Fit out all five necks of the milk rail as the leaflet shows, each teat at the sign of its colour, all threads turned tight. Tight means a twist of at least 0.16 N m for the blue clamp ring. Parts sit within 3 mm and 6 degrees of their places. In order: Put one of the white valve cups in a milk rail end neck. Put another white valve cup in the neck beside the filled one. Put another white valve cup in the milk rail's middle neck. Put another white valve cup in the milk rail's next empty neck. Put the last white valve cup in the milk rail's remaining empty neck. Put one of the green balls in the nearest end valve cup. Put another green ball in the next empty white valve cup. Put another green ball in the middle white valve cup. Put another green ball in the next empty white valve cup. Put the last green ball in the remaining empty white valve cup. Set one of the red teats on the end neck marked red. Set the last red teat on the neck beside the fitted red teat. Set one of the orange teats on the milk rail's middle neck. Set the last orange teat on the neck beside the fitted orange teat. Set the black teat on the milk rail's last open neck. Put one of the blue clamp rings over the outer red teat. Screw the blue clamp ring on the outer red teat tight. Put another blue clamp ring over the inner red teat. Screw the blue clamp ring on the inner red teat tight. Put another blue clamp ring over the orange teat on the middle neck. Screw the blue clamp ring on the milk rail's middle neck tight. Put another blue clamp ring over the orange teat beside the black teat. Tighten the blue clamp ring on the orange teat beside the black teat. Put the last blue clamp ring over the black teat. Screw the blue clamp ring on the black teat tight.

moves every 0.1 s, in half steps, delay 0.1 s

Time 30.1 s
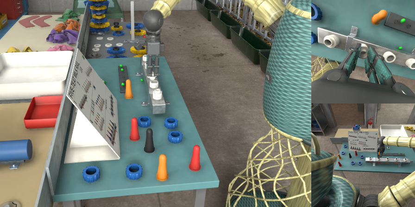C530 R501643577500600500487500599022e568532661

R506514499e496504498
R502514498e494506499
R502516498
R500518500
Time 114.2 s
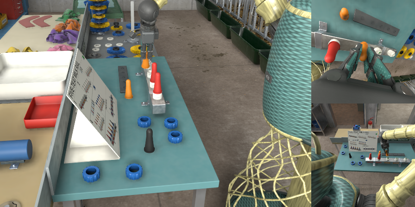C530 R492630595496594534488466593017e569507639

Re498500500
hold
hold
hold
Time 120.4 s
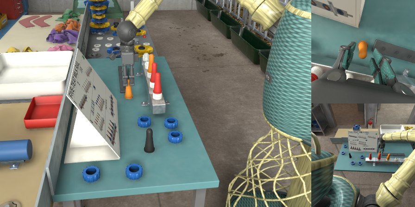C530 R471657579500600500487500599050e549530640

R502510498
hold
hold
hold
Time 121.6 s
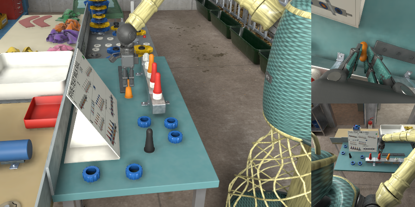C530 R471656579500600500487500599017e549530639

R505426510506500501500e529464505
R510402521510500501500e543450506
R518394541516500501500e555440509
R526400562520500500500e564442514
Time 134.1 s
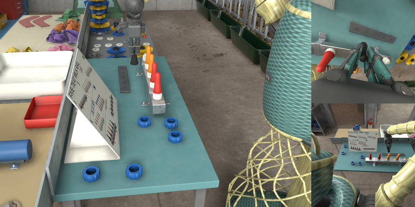C530 R478625607497597526487474596016e572505639

R512482625510500503500e551502548
R523486622508500501500e553504549
R529496618508500499500e551508550
R527516600e536514541
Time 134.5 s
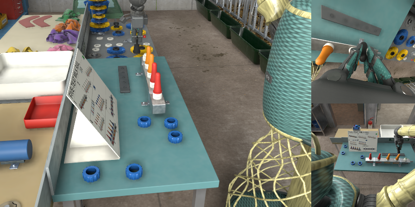C530 R481622635496595531487469594016e583507651

R519536579506502501500e519518530
R510540545
R504534518
R502520502
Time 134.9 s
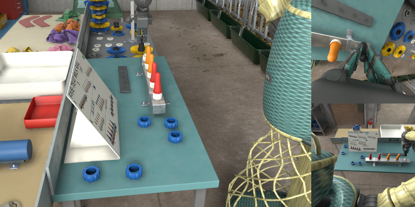C530 R485629649495594533488466593016e585510656

R502508498
hold
hold
hold
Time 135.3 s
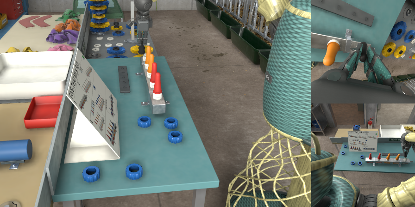C530 R485631650495594534488466593016e585510655

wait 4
R500498498
hold
hold
hold
R518500502
R535502505e525496514
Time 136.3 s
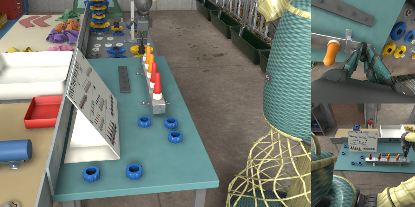C530 R487631650495594534488466593016e586510656

R535502505e524500516
R522504504
R510510503
R502510500500500498510
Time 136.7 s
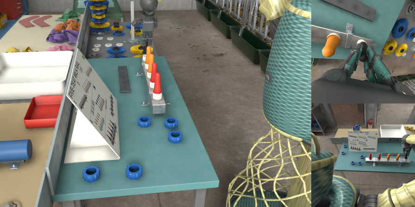C530 R492633651495594534488466593016e589510658

R500506500500500498504
hold
R501498506
R499498512
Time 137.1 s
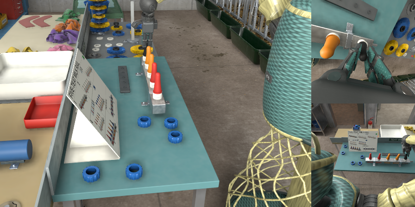C530 R492633651496594534488466593021e589510658

R499500514
R499500514
R499502510
R498502504
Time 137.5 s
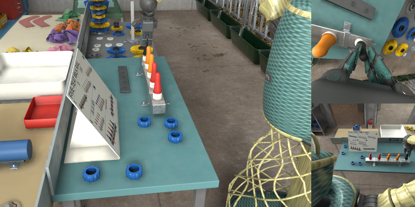C530 R491634654496594534488466593021e589511659

R498500502496500500500
R500500502488500499500
R501500506480500498500e528538546
R499502512474500496500
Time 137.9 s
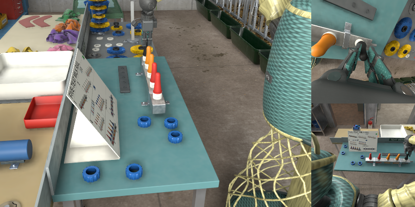C530 R491634655497597525488475596021e593515665

R497504514470500497500
R497504512470500497500
R499504508476500496500
R501506506484500497500
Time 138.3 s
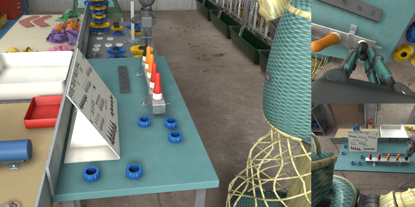C530 R491635658500600504487496599021e598527675

R500504502492500501500
hold
R502498498500500500500
R500498498
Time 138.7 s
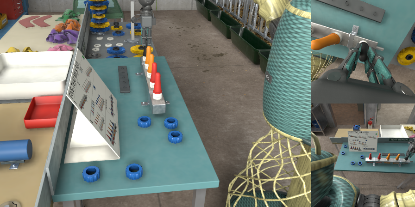C530 R491636659500600500487500599021e599529677

hold
hold
R502498498500500500529
R500496498500500500540
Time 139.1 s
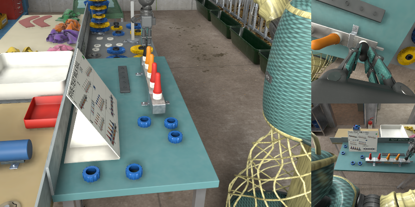C530 R491635659500600500487500599022e599529677

R500480498500500500540e506498501
R500458496500500500539e512492501
R500430482500498500500e515476493
R500412460500496500500e512462481
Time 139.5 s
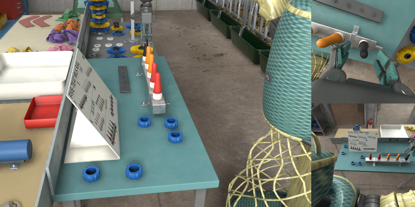C530 R491627657500600500486500599078e602526676

R499420424500494500500e501456470
R498438392502492498500e485456463
R497464376502490498500e470458459
R496484370500488500500e462462455
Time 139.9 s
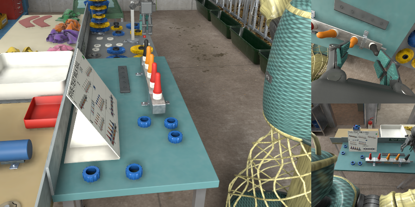C530 R490613633500600501479499598078e599516668

R498500368498484500500e456470454
R498506366498482500500e449474450
R496514368498480500500e445478449
R496518366498480500500e441482445
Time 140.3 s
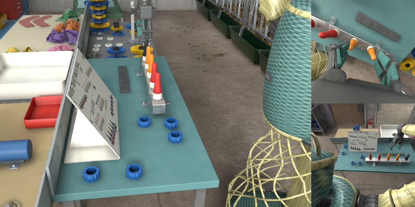C530 R489614607500600501468499595078e588509657

R498522368498480500500e436486442
R498524368498478500500e436488438
R496524368498478500500e433490432
R496524368498478500500e433494428
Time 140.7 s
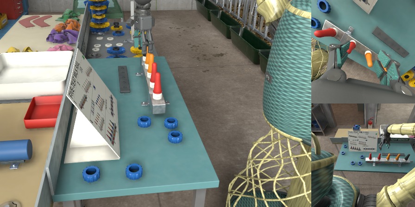C530 R489619578500600501453499588078e573506642

R498524366498478500500e433496426
R498524366498480500500e434500422
R496524368498480500500e436504418
R496526368498478500500e438508415
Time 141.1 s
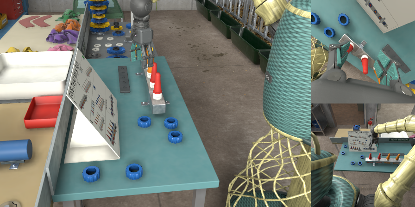C530 R488624549500600501440499580078e559505623

R496524368498478500500e440512413
R496524368496478500500e443516409
R496524368496480500500e447518406
R498524366498480500500e449524404
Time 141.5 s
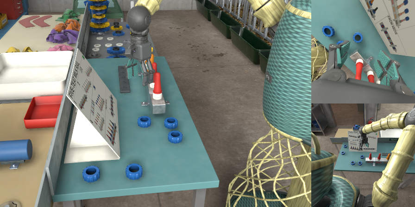C530 R487629520500600501428500569078e546508602

R496524368498478500500e451528404
R496526368498478502500e455532402
R496528370498480502500e459536401
R496532370498480500500e461542399
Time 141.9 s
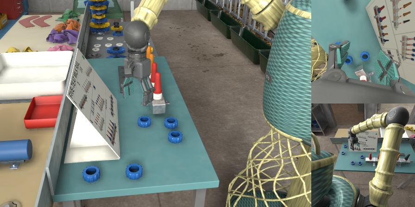C530 R487634491500600501417500556078e536514580

R494536370498480500500e465546399
R494542372498482502500e468550396
R497550376498486502500e472558396
R497556382498488500500e477562400
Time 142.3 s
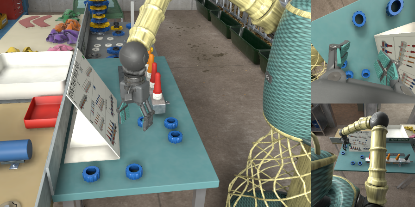C530 R486643463500600501411500545078e529526557

R495566402498490500500e480564413
R495570426498494502500e484560431
R496560456498496502500
R496542480
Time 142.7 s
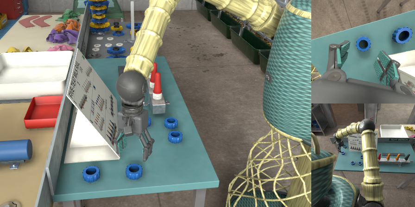C530 R485657446501600501408500540078e526538541

R499526494498498502500
R500512500
R498502500
hold
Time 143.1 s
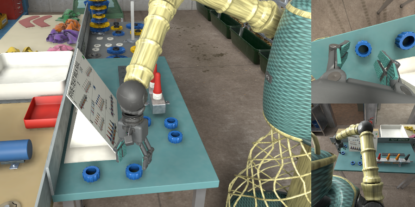C530 R485661445500600500408500539078e525540539

hold
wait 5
R500500502
hold
hold
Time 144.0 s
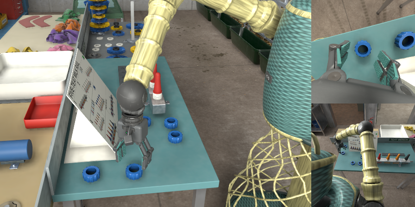C530 R485661446500600500408500539078e525540540

hold
R502514500
R502528500
R500536500
R500536500
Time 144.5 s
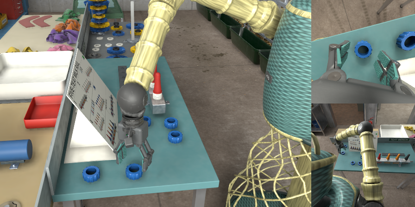C530 R485666446500600500408500539078e524543538

R500528500
R500516500500500500471
hold
hold
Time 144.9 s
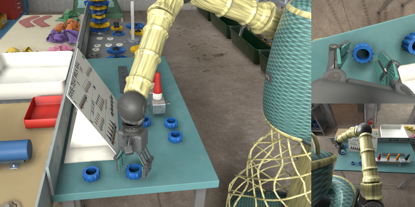C530 R485670446500600500408500539072e524545537

R500500502
hold
R500500500
R500500500500500500494e497506506
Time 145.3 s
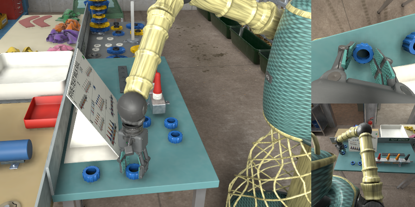C530 R485670446500600500408500539054e524545537

hold
hold
hold
hold
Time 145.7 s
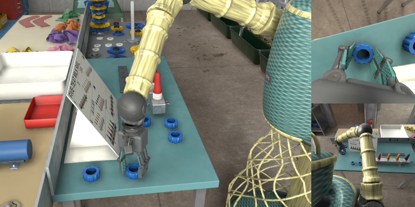C530 R485670446500600500408500539054e523546538

hold
R503484508
R504466524500498500500
R511448555500492500500
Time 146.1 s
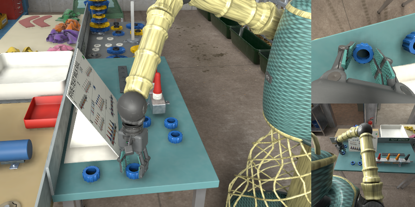C530 R485668447500600500408500539054e524542540

R518438587500486500500e508438590
R520430607500480498500e512436611
R521432615500474498500e517442619
R523434616502470498500e521448623
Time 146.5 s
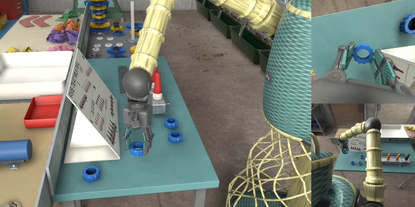C530 R489654466499600499404500527054e527528563

R523434616502466498500e526454626
R523434616502466498500e532462628
R521436617502466500500e538468627
R521438617502466500500e542474627
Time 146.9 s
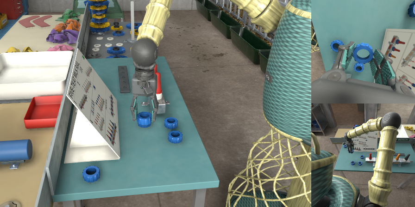C530 R494640492500600500400500502054e534519591

R523438616502466498500e548480628
R523438618502466498500e554486630
R523442620502466498500e560494627
R523448622502468498500e566502626
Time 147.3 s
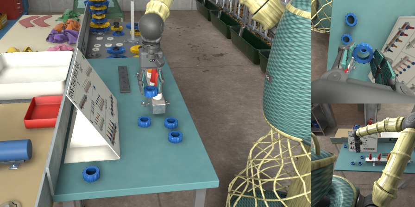C530 R499626518500600499403499477054e546516619

R523454620502470500500e570508622
R520468613502474500500e566514608
R519486597502482498500e554518587
R512506565502490498500e531518555
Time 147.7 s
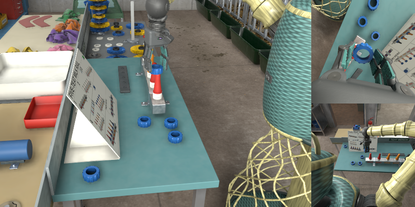C530 R504618543499600499410499457054e561519643

R505520534502494500500e511514527
R501520512
R500510502
hold
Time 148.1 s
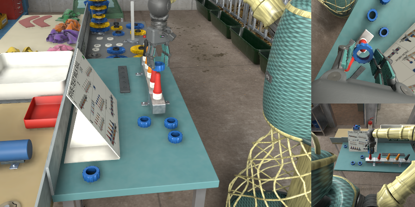C530 R505621550500600500411500454054e562521647

R500500500
hold
hold
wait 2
R500512500500488500500
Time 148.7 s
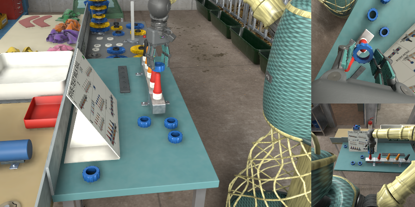C530 R505622550500600500412500453054e562521647

R500526500500474500500
R500546500500454500500
R500564500500436500500e470548507
R500572500500428500500e469556511
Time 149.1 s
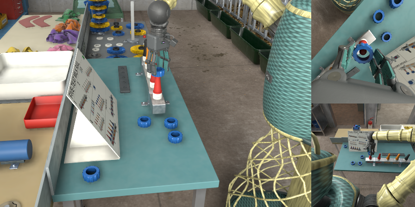C530 R505633550500600500438500422054e557528648

R500570500500426500500e471552509
R502556500498426500500e479544508
R502542498498426500500e485538507
R500532498500428500500e487532507
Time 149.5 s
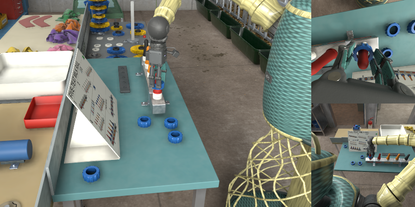C530 R505644550500600500483500401054e552538649

R500524500500434500500e488528505
R500516500500452500500
R502510500500470500500
R500504498500486502500
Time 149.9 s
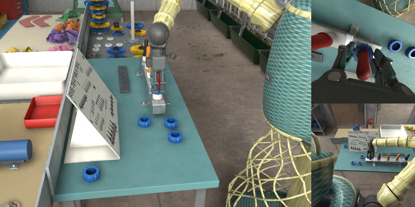C530 R505648550500600500521500402054e550542650

hold
R502500500500500500500
hold
hold
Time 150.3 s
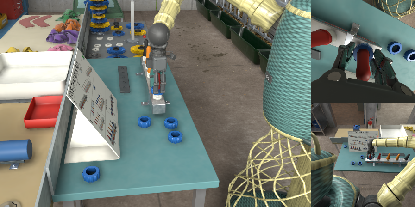C530 R505649550500600500523500403054e550542650

R502502500
R500504500500506500500
R500506500500540500500
R500504500500578500500e501488494
R500504500500598500500
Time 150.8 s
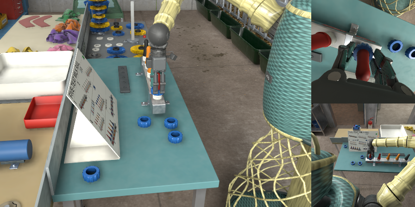C530 R505649550500600500501500400054e550541649

R500504500500604500500e501480488
R500504500500604500500
R500504500500604500500e501476486
R500504500500606500500
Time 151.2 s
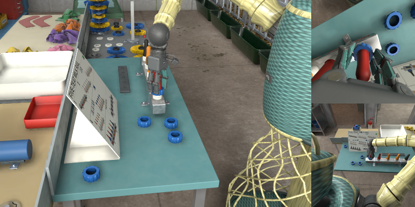C530 R505649550500600500431500428054e551535646

R500504500500604500500e502474482
R500504500500606500500
R500504500500606500500e502472478
R500504500500604500500
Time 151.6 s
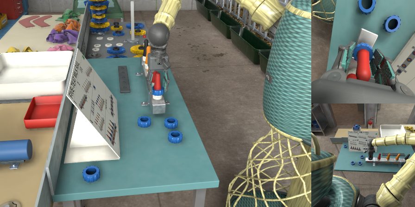C530 R505649550500600500400500500054e551529642

R500504500500604500500e501468472
R500504500502604498500
R500504500502604498500e501466466
R500504500500606500500
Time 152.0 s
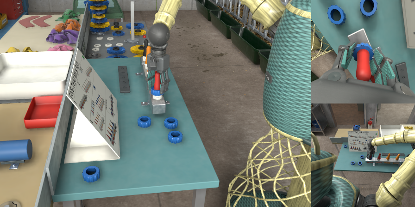C530 R505649550500600500429500571054e552521635

R500504500500608500500e504460459
R500504500502610498500
R500504500500610498500e505456449
R500504500500610500500e507456445
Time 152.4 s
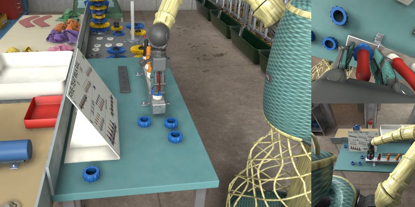C530 R505649550500600500515500599054e554511625

R500504500502608500500e506454437
R500504500502610500500
R502504500502610500500e511452421
R502504500502608500500
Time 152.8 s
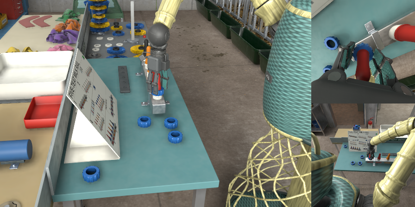C530 R505649550500600499577501564054e556501611

R502504500502602498500e509462419
R502504500502578498510
R502504500502540500500
R500502500502492500500
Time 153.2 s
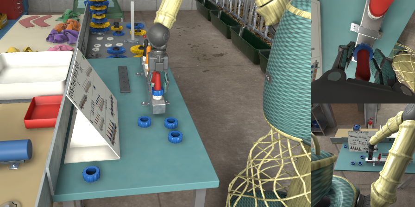C530 R505650550500600500600500504063e558495597

R500498500500444500500e490522549
R500498502500412500500
R500500502500398500500e487544582
R500500498500392500500
